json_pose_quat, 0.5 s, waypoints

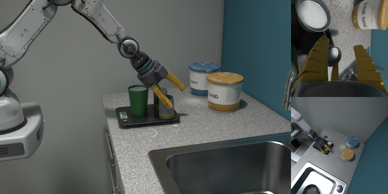R 632 -1 85, 62 0 -79, 79 0 62, 74. Camera 330 -1017 477, 19 92 -34, 98 -21 -3
{"arm": {"position": [0.632, -0.001, 0.085], "rotation": [0.231, 0.669, 0.668, 0.229], "gripper": 0.074}}

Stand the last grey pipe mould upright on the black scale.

{"arm": {"position": [0.630, -0.001, 0.100], "gripper": 0.073}}
